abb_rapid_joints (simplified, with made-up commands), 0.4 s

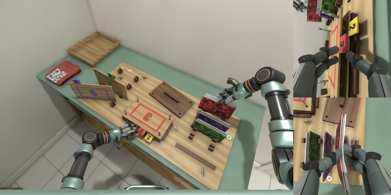R joints 22 34 76 54 -92 23, 554 -388 1019, 18 36 -91, 88 -48 -1, 0, tips 0 -8 145, 12 8 146, -12 7 147. L joints -7 3 77 79 -62 -89, 437 62 894, 38 -85 -37, -35 24 -91, 13, tips 0 16 145, 12 -14 146, -12 -14 146. Torso joints 890. Base. Head 0 54. Camera 127 -1 1641, 58 0 -81, 0 -100 0
T_ROB_R: MoveAbsJ [22.1,33.5,76.3,53.8,-91.8,23.4], v10, fine, tool0;
T_ROB_R: g_MoveTo 0.0;
T_ROB_R: Set_thumb [0.0,-7.9,145.0];
T_ROB_R: Set_index [11.5,8.0,146.2];
T_ROB_R: Set_middle [-11.5,6.8,146.5];
T_ROB_L: MoveAbsJ [-7.3,3.2,77.2,79.0,-61.7,-89.1], v10, fine, tool0;
T_ROB_L: g_MoveTo 13.2;
T_ROB_L: Set_thumb [0.0,15.9,145.1];
T_ROB_L: Set_index [11.5,-14.3,146.2];
T_ROB_L: Set_middle [-11.5,-14.4,146.1];
Set_torso [889.5];
Set_base [0.0,0.0,0.0];
Set_head [0.0,54.4];

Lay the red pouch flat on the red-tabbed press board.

T_ROB_R: MoveAbsJ [22.2,33.4,76.1,53.7,-91.8,23.3], v10, fine, tool0;
T_ROB_R: Set_thumb [0.0,0.1,141.3];
T_ROB_R: Set_index [11.5,2.1,143.6];
T_ROB_R: Set_middle [-11.5,0.5,143.7];
T_ROB_L: MoveAbsJ [-13.5,6.1,89.9,78.7,-62.8,-81.9], v150, fine, tool0;
T_ROB_L: g_MoveTo 28.8;
T_ROB_L: Set_thumb [0.0,23.9,145.1];
T_ROB_L: Set_index [11.5,-22.3,146.2];
T_ROB_L: Set_middle [-11.5,-22.4,146.1];
